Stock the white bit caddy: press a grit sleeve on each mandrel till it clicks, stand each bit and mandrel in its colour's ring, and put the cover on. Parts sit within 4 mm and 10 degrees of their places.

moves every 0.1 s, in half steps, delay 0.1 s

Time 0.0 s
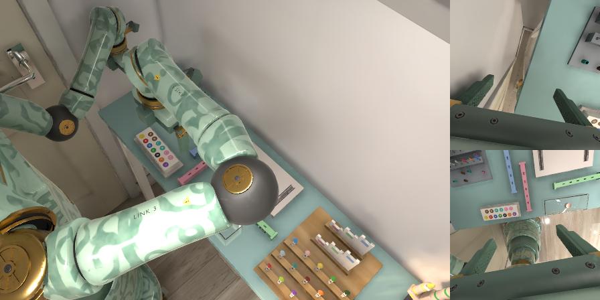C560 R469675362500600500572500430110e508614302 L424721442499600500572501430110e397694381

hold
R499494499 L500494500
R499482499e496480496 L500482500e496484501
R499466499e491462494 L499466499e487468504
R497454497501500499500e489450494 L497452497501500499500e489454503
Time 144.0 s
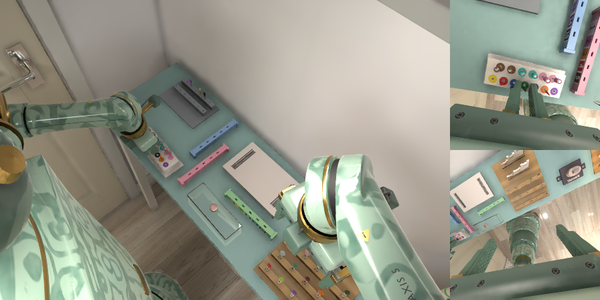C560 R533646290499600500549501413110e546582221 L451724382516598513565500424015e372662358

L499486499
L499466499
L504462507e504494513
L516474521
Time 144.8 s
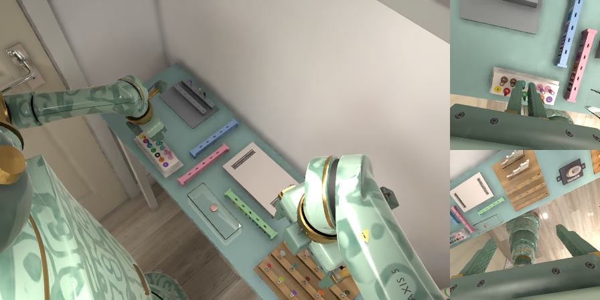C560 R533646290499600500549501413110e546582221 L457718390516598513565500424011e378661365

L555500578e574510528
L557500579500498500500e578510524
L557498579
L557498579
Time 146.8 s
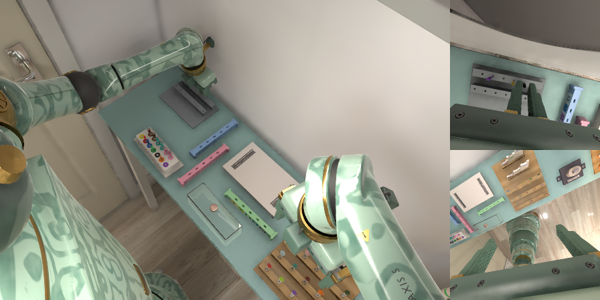C560 R533646290499600500549501413110e546582221 L486721431515598514568500427011e421659378

L499524499
L499520499
L500510500
hold
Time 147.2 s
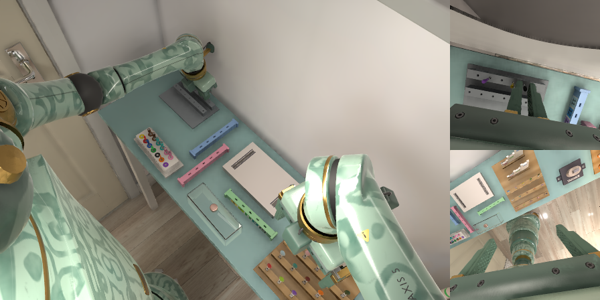C560 R533646290499600500549501413110e546582221 L485726431515598514568500427011e423660377

hold
hold
L497498500501500499497
hold
L500500500500500500497
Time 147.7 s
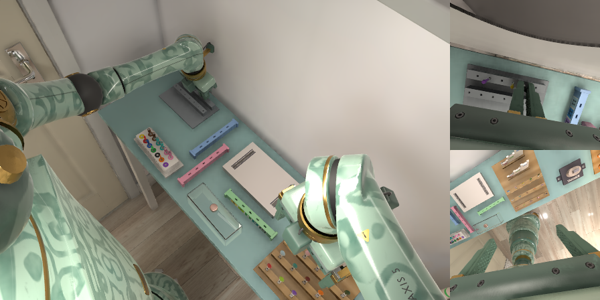C560 R533646290499600500549501413110e546582221 L485726431515598514568500427006e423660377

hold
hold
hold
L499492499
L499480499500500500505
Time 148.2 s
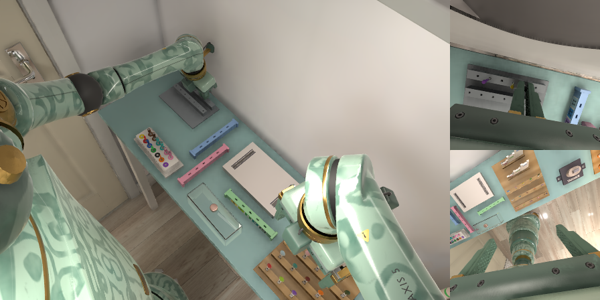C560 R533646290499600500549501413110e546582221 L486726431515598514568500427005e423660377

L500460500
L500440500
L494438492
L484452476
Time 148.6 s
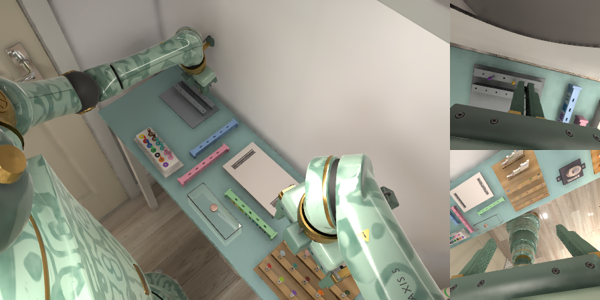C560 R533646290499600500549501413110e546582221 L486718431515598514568500427005e420659379

L473472456500502500500
L462488436
L453498422497502500500
L449502415497502500500
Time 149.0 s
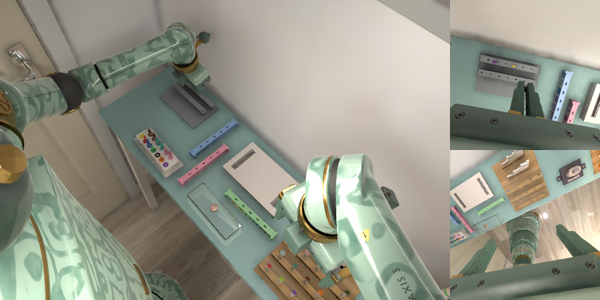C560 R533646290499600500549501413110e546582221 L482711425516598515568501426005e409660378

L447502411499502501500e424510472
L447502411499502501500e428506471
L447502411499502501500e429500469
L447502411499502501500e432498469
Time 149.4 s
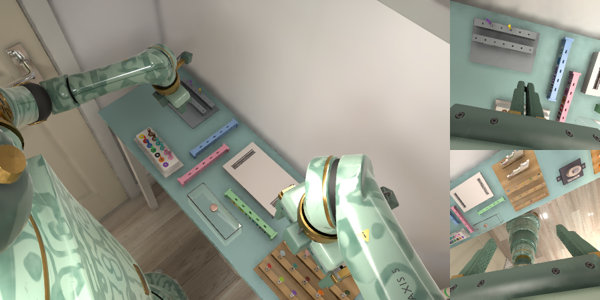C560 R533646290499600500549501413110e546582221 L471711406516598514567500425005e393662372

L447500414e436496468
L452500418499502501500
L459502431
L469506446499502499500
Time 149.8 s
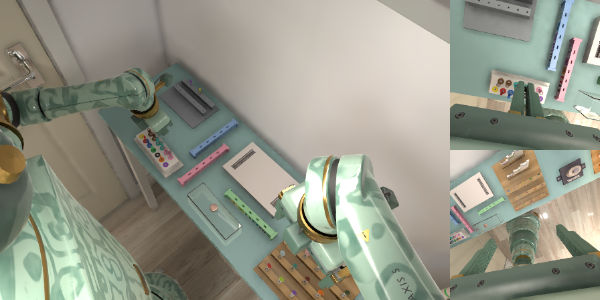C560 R533646290499600500549501413110e546582221 L459711386516598514565501424005e379661365

L482506468499502499500
L493504487
L499502496
hold
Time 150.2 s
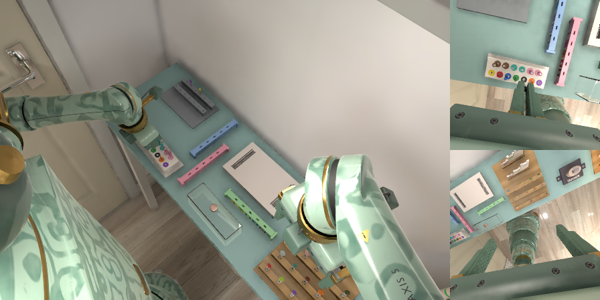C560 R533646290499600500549501413110e546582221 L454712378516598513564500424005e374661362

hold
L500518500
L500536500
L500538500
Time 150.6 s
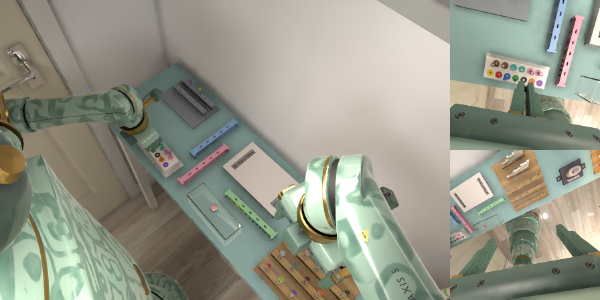C560 R533646290499600500549501413110e546582221 L454715378516598513564500424005e374661361

L500530500
L500522500
L500518500
L499520499
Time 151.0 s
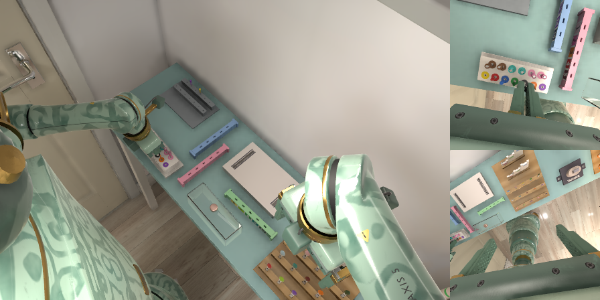C560 R533646290499600500549501413110e546582221 L455720378516598513564500423005e374663359

L499522499
hold
L500504500
hold
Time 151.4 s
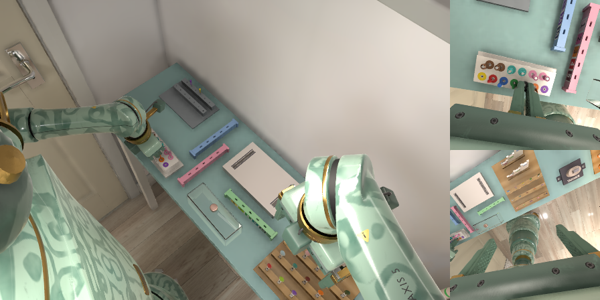C560 R533646290499600500549501413110e546582221 L454724378516598513564500424005e375664357

hold
L500502500500500500510
L500502500500500500507
hold
hold
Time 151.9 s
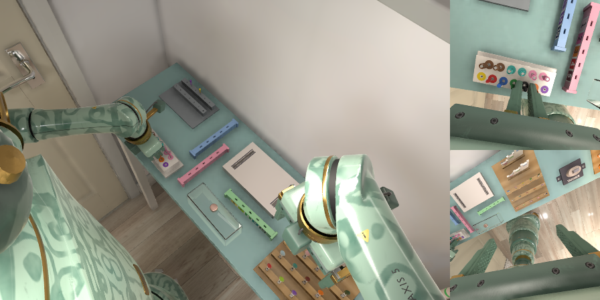C560 R533646290499600500549501413110e546582221 L454725378516598513564500424012e375664357

L499486499
L499464499
L503460508
L511474525e516500516
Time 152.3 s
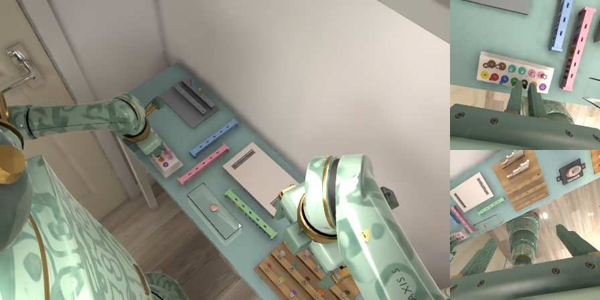C560 R533646290499600500549501413110e546582221 L454720378516598514564500423012e374663358

L523488548499498501500
L531496568
L540498582500498500500
L544498589
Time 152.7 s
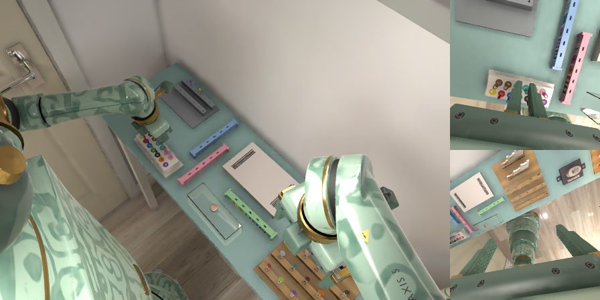C560 R533646290499600500549501413110e546582221 L460718390515598513565500424012e380663364

L544498592501498499500
L546498593
L546500593
L546500593500498500500
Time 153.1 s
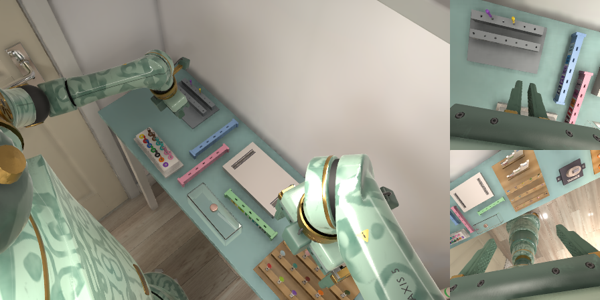C560 R533646290499600500549500413110e546582221 L470717410515598513566500425012e393663372

L543498590
L543498585503498500500
L536502572
L527508552503498500500
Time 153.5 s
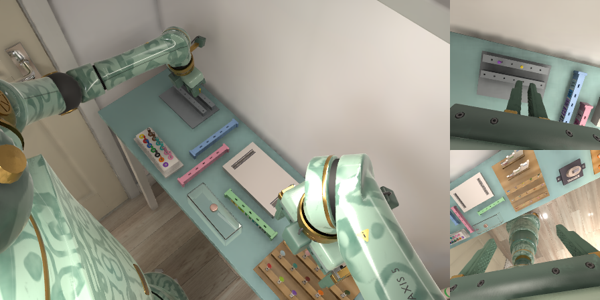C560 R533646290499600500549500413110e546582221 L478717427515598513567500426012e411660378

L514508531
L506506511
L500502503
hold
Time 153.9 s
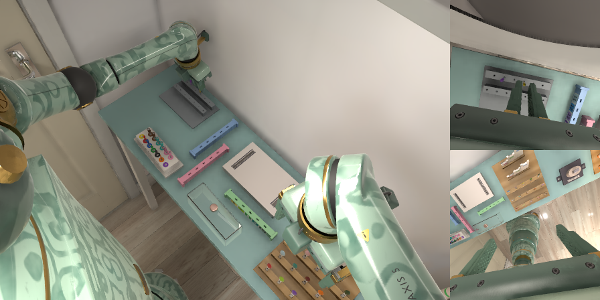C560 R533646290499600500549500413110e546582221 L482719435515598514568500427012e419658380

hold
L499506499
L499514499
L499518499
L500518500
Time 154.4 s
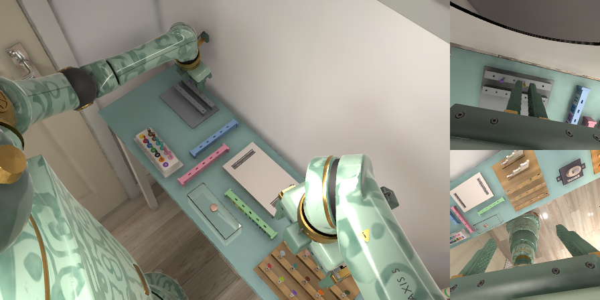C560 R533646290499600500549501413110e546582221 L482720435515598514568500427012e419658380

L500522500
L500524500
L500514500
L500504500
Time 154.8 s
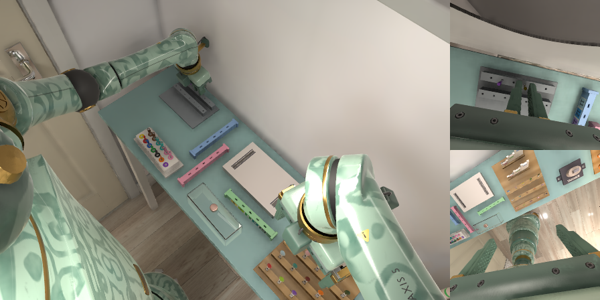C560 R533646290499600500549501413110e546582221 L482725435515598514568500427012e421658379

hold
hold
L499498499500498500497
hold
L500500500500500500497
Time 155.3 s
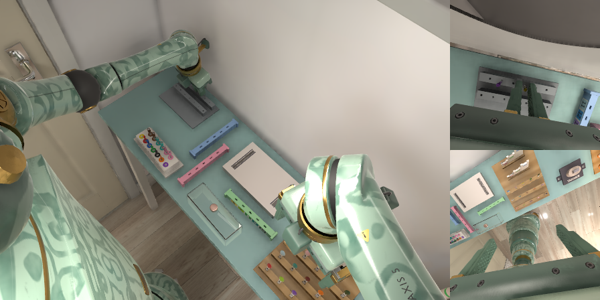C560 R533646290499600500549501413110e546582221 L482726435515598514568500427008e421659379

L500500500
L499498499
L499486499
L500470500
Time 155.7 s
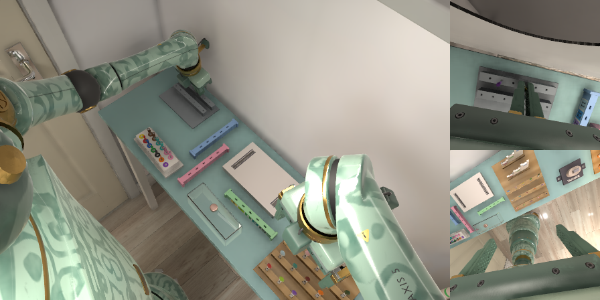C560 R533646290499600500549501413110e546582221 L482726435515598514568500427004e421659379

L500448500
L497436497
L487444487
L474462475499502499500
